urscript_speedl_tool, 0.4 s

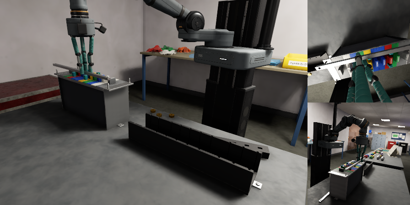R -277 174 806, 0 100 1, -99 0 14, 22. Base. Camera 408, 1 36 93, 100 -2 0

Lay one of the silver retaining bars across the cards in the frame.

speedl(in_tool([-0.005, -0.005, 0.047, 0.00, 0.00, 0.00]), a=5)
rq_move(255)
set_base([0.000, 0.000, 0.000])
